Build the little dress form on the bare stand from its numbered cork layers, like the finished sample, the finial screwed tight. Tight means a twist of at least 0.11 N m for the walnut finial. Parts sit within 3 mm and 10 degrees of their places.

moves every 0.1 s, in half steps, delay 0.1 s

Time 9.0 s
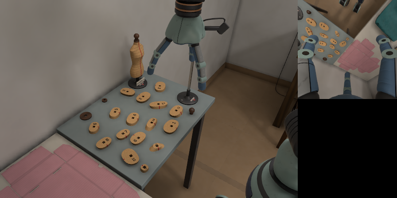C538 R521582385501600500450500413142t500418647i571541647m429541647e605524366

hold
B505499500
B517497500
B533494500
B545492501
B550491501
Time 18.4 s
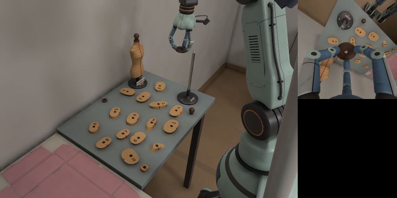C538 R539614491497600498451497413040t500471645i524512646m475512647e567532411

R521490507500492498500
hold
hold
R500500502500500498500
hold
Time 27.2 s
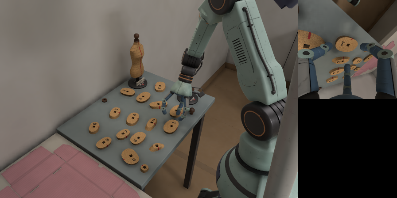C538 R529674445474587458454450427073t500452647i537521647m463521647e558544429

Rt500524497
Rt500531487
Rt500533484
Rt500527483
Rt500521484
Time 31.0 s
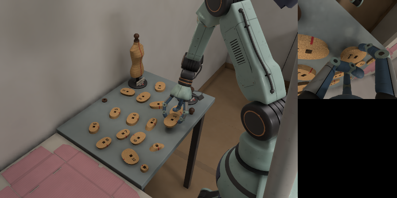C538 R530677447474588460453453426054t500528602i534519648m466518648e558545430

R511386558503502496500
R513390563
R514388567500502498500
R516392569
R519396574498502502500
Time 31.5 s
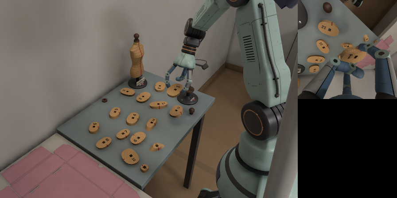C538 R533645463475590463450456425054t500528602i534519648m466518648e566536419

R523400578
R530404583496502501500
R537412587495504503500
R545436588493504503500
R550462584493504503500
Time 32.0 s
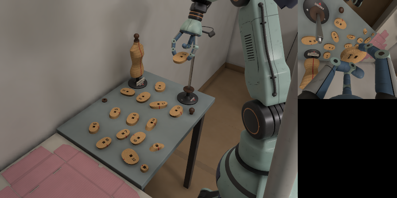C538 R540618484473589462449454428054t500528602i534519648m466518648e570538425

R545488565495502503500
R532508539497502504500
R516510517
hold
hold
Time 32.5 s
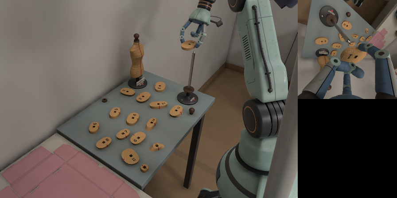C538 R549614499470587460448450431054t500528602i534519648m466518648e574546438

R514508500500498500500
R528514500500496500500
R526520500500496500500
R518526499
R510528500
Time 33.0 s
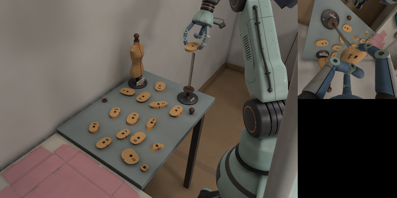C538 R554617499471587459450450429054t500528602i534519648m466518648e575546439

R504526501
R500528500
R500534500
R500552500
R500568500
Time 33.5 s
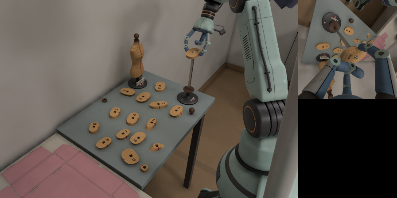C538 R555625499471587459450450429054t500528602i534519648m466518648e576547440

R498578500
R498582500
R500580500
R500582500
R500582502
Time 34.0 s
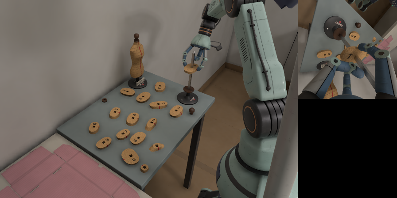C538 R555646498471586459450450430054t500528602i534519648m466517648e575553446

R500582502
R500578500
R500572500
R500552500
R500532500
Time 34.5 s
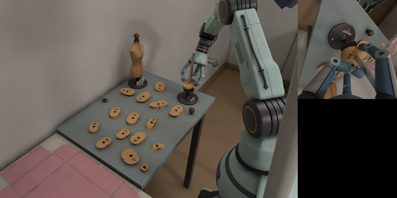C538 R555668498471586459450450430054t500528602i535519648m466518648e574562454

R500514500
hold
hold
hold
R500500500500498500500i508505500m492505500
Ri510506501m490506501
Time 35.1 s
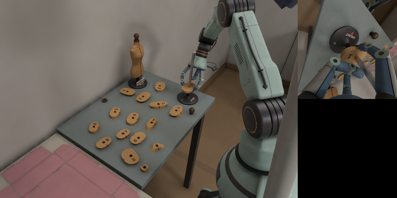C538 R555672498471587459450450429054t500528602i535519648m466518648e574564455

Rm490506501
Ri507504499m493505499
Ri502501498m497503498
Ri501501498m499502498
Ri499500499m501501499
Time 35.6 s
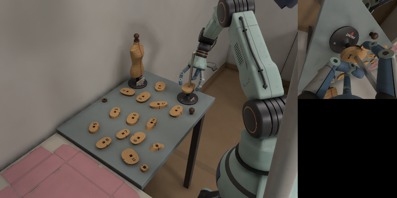C538 R555672498471587459451450429071t500528602i545525648m455525648e574564455

hold
hold
hold
R500490510498498500500
R500478524498494502500
R493470544495488503500
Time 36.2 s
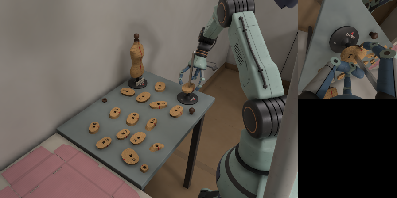C538 R555671499472586458451450429070t500528602i544525647m456526647e574565456

R483470558495484503500
R462476561496484501500
R442484550498488502500
R415498526
R393510500500502500500
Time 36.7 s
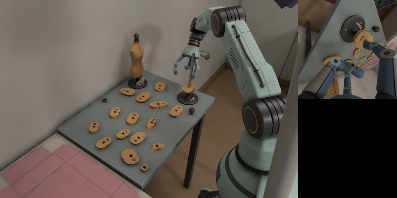C538 R548664513476584452461446425070t500528602i544525647m456526647e571578463

R386524479502506500500
R388534467502508500500
R395538460504510501500
R399540458504510499500
R407540460504510499500
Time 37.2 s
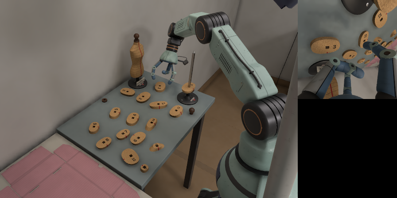C538 R518671507474585454457448426070t500528602i544525647m456526647e557581460

R416538465504508501500
R441530475502506500500
R464520486
R485510494502502500500
R496504497502502500500
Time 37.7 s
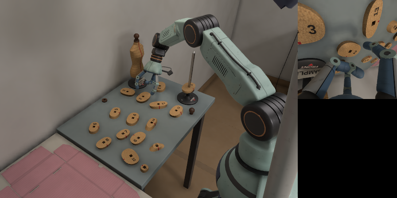C538 R499680499473586458452450428070t500528602i544525647m456526647e547583456

hold
hold
R500514500
R500528500
R500534500
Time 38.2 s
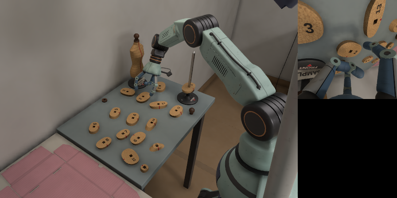C538 R499682499472587459451450428070t500528602i544525647m456526647e546583456

R500530500
R500518498
R500506500
hold
hold
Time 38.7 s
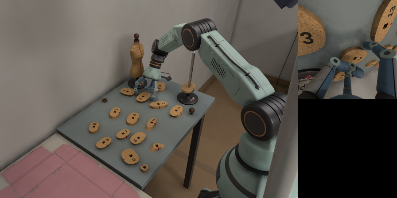C538 R499688499472587459451450428070t500528602i544525647m456526647e546587457

Ri492495500m508495500
hold
Ri492495500m507495500
Ri493496500m507496500
Ri493496500m506496500
Ri493496500m507496500
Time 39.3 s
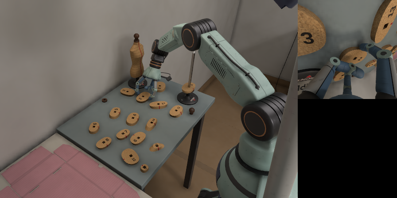C538 R499688499472587459451450428058t500528602i536520647m464521647e546587457

Ri492497499m507497500
hold
Rm507498499
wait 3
R502492500498504500500
R504480501500510500500
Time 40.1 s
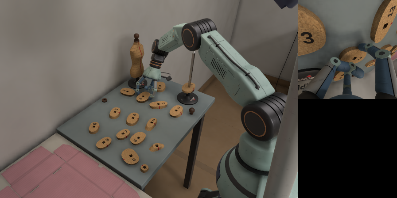C538 R499688499472587459451450428055t500528602i535518648m465519648e546587457

R512460500500526500500
R522442499500546500500
R533426497500564500500
R539416496500578498500
R542416492500584498500
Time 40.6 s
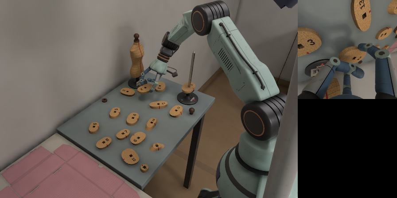C538 R504673499458587474426450454055t500528602i534518648m465518648e552569451

R542418490500584498500
R542418490500584498500
R540422490498582498500
R540422492498582500500
R540424492500582500500
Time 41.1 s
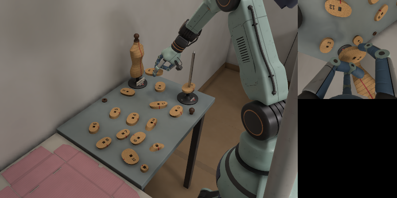C538 R515651498453588512415452522055t500528602i534518648m465518648e562542428

R536432491500574500500
R531438493500566500500
R527448496498558500500
R525454498498552500500
R523460497500546500500
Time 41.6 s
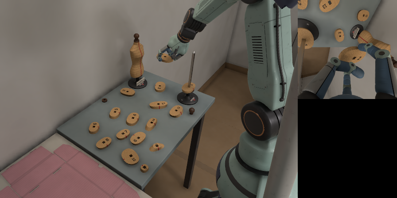C538 R525633497469587538446451569055t500528602i534518648m465518648e568530406

R523462497500544500500
R523462495500546500500
R525462496500550498500
R529458498500554500500
R533456497500560500500
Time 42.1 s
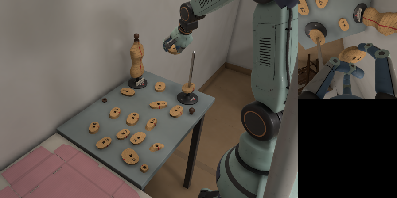C538 R532623496489587548480451585055t500528602i534518648m465518648e571527397

R543458494500570500500
R548460493500578498500
R552470492500578498500
R548484491500568498500
R535494493500550500500
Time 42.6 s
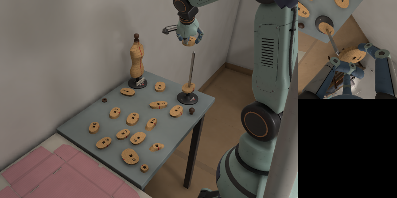C538 R546612494521587545537450579055t500528602i534518648m465518648e572526394

R523500495500530500500
R513502496500514498500
hold
hold
hold
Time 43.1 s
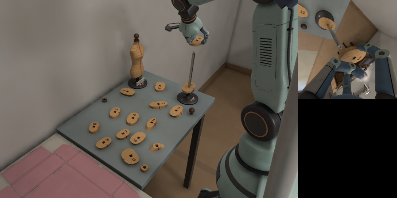C538 R550612493530586540551450569055t500528602i534518648m465518648e571527396

R493510491498500500500
R489522480
R487530476
R489530476
R494530485
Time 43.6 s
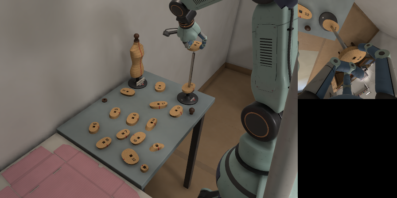C538 R548617489530587540551450570055t500528602i534518648m465518648e570527396

R497528495
R498526500
R500528500500500502500
R500544500
R500562500
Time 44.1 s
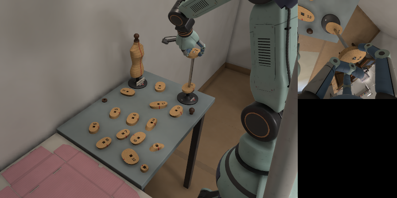C538 R548625488530587540552451570055t500528602i534518648m465518648e569528398

R500572500
R500578500
R500580500
R498580500
R498580498
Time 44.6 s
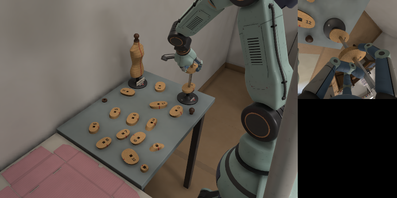C538 R547646488530587539552451570055t500528602i534518648m465518648e563532407

R500580500
R500578500
R498570500
R498550498
R500530498
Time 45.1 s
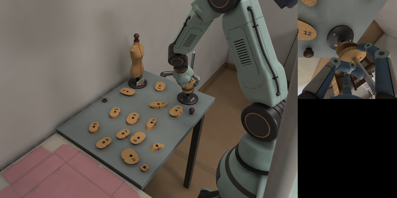C538 R547666488530587539552451570055t500528602i534518648m465518648e554540419

R500514500
hold
hold
hold
Ri508505500m492505500
Ri510506501m490506501
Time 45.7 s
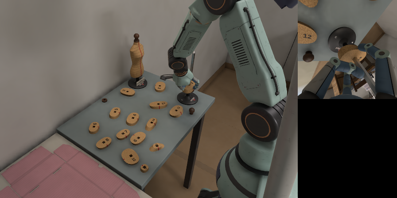C538 R547669488529587540552451570055t500528602i534518648m465519648e553541421

hold
Ri508505499m493504499
Ri503502498m499502498
Ri501501498
Ri499500499m502500499
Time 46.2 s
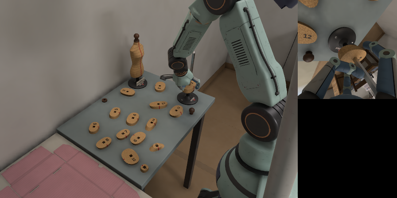C538 R547669488529587540552451570071t500528602i545525647m454525648e553541421

hold
hold
R491490495500500498500
R475480490502498498500
R449474486504496499500
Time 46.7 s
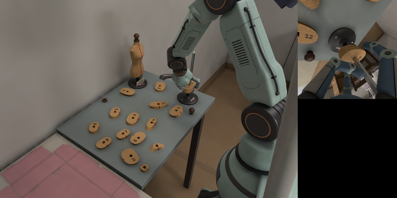C538 R546667487530587540551450570070t500528602i544525647m456525647e553541420

R425472491505494497500
R412478519503484496500
R411494551502472498500
R430528572500466500500
R452558580498464502500
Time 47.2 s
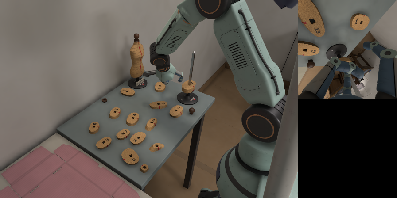C538 R525663493525585547538447576070t500528602i544525646m456525647e547543418

R468570576497466504500
R476568567497468504500
R483550546498478502500
R492532529500486502500
R498514514
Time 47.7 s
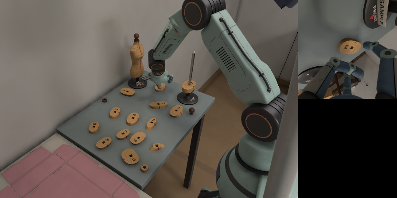C538 R517679509512587549518450585070t500528602i544525646m456525647e541557433

hold
hold
hold
R500516502
R502530502498500500500
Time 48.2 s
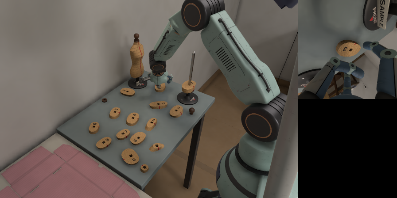C538 R516681511510586549517450585070t500528602i544525646m456525647e541558434

R500534500
R500530500
R500518500
hold
hold
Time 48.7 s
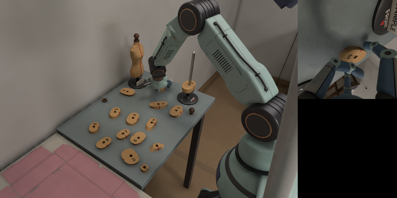C538 R517688511510587549517450585070t500528602i544525646m456525647e539563437

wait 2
Ri492496500m507496500
Ri493497500
Ri493497501m507496501
Ri494497501m506497501
Ri494496500m506497500
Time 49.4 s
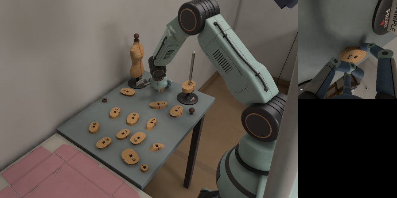C538 R517688511510587549517450585060t500528602i537522647m463521647e539563437

Ri493496500m507496500
Ri493496500m507496500
Rm507496500
Rm507497499
Ri493498499
hold
Rm507498499
hold
R500492500500498500500
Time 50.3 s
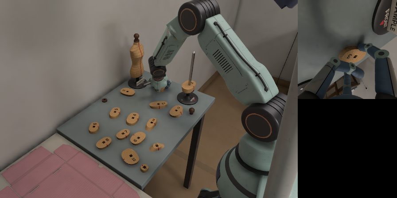C538 R517688511510587549517450585054t500528602i534519648m467518648e539563437

R502478500498494502500
R504462503492484501500
R506450503488476500500
R508448503490472500500
R508450503492470501500
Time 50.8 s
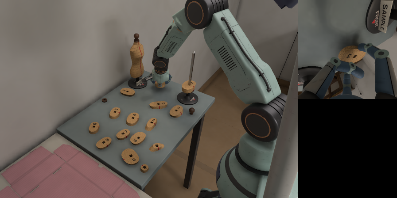C538 R517679511503590544505456589053t500528602i534518648m467517648e543557435

R508452501492468501500
R510454500492468499500
R510454500494466499500
R510452500494464499500
R512450500496462497500
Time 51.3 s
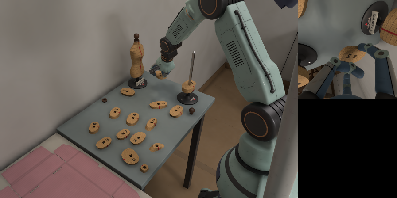C538 R520666511491592538478461589053t500528602i534518648m467517648e552548431

R512448498498458498500
R517446496498452500500
R519442497498448500500
R521438495500442500500
R525432494502434500500
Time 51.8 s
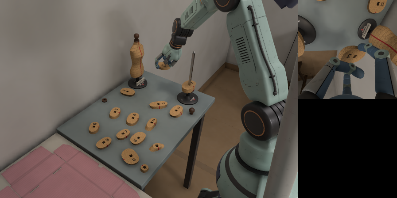C538 R523650510477593529441463572053t500528602i534518648m467517648e560541426

R529428492502428502500
R536426491501420504500
R540424492501416506500
R542428492501416506500
R544434492499416506500
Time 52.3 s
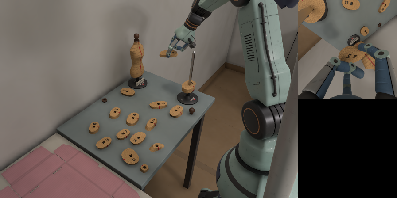C538 R532630507459591507410458516053t500528602i534518648m467517648e569537424

R546438493497416506500
R546446493497416506500
R546458491497418506500
R544474488495424505500
R542490490493434503500
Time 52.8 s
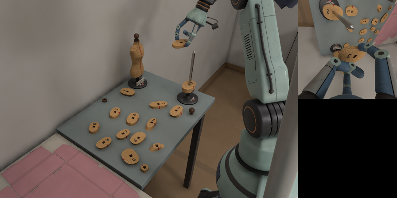C538 R544614504460588473428452449053t500528602i534518648m467517648e574542434

R531502493496452501500
R521506495496470499500
R511506496498486498500
hold
hold
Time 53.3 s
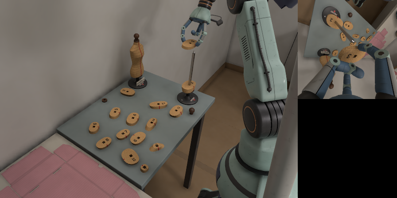C538 R550614502470587460448450430053t500528602i534518648m467517648e575548441

hold
R511504492
R523510481
R521518481500498500500
R514524488
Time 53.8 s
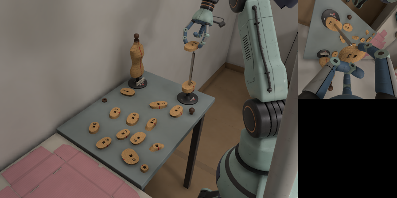C538 R554616499470587460448450430053t500528602i534518648m467517648e575546439

R507528495
R502528498
R500532500
R500540500
R500558500
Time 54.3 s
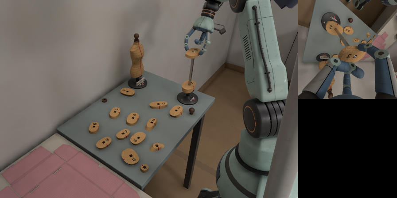C538 R555624498471587459449450430053t500528602i534518648m467517648e576546439

R500574500
R500584500
R500584502
R500584502
R500584500
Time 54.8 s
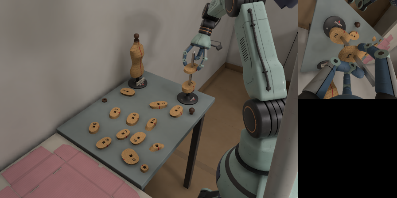C538 R555645498471586459449450430053t500528602i534518648m467517648e575552445

R498582500
R498574500
R500556500
R500534500
R500516500
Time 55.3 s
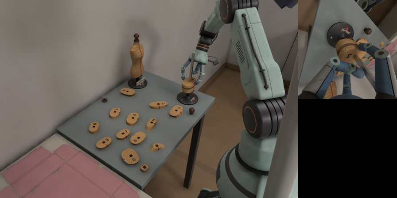C538 R555664498471586459449450430053t500528602i534518648m467517648e574560452

hold
hold
Ri508505500m492505500
Ri509505500
Ri510506501m490506501
Ri507505499m493505499
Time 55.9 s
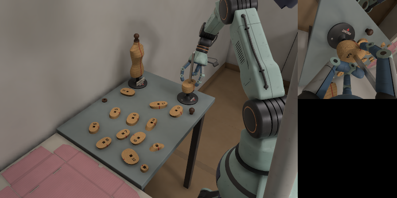C538 R555666498471587459449450430062t500528602i540521648m461521648e574560452

Ri502502499m497503499
Ri499501498m500501498
Ri498500499
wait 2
R502490514497492504500m500501500
R499478530495484505500
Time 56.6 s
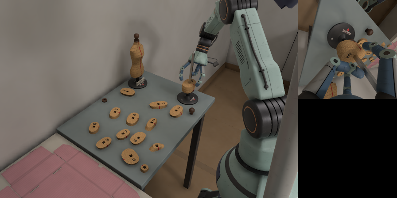C538 R555666498471587459449450430067t500528602i543524647m458524647e574560452

R489474545491476505500
R478474551489472506500
R462480549489472506500
R446488538489474504500
R423496517491480503500
